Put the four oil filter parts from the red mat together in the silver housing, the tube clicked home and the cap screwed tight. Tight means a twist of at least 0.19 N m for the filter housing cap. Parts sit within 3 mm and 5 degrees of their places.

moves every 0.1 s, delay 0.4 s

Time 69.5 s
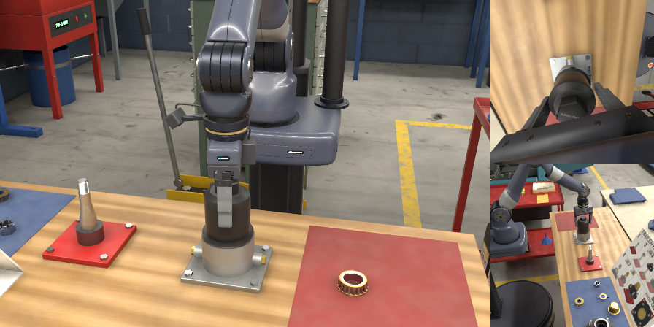C526 R495609434500600500505500600084e506496499

R500500501500445500500
R500499501500446500500
R500499501500447501500
R499499500500447501500
R500500501500447500500
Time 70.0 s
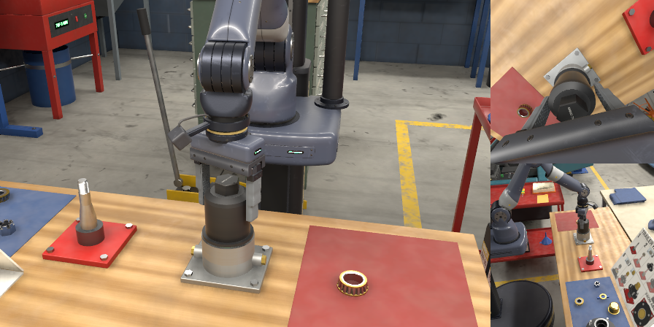C526 R495609434499600500418500557084e506496499

R500500501500446500500
R499499501500449501460
R499499501500471501460
R500499501500497500460
R500500501500523500490
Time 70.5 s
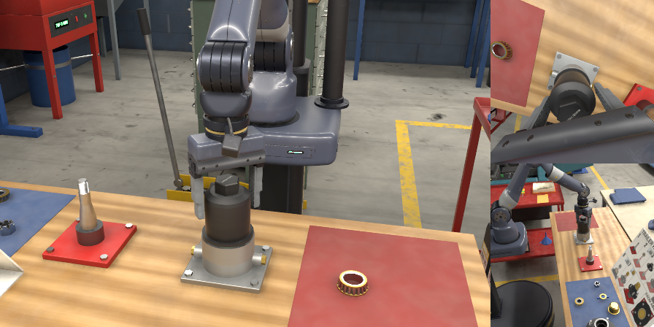C526 R495609434500600499408499460084e506496499

R500500501500542500490
R500500501500550499490
R500500501500551499500
R500500500500552499500
R500500500499553499500
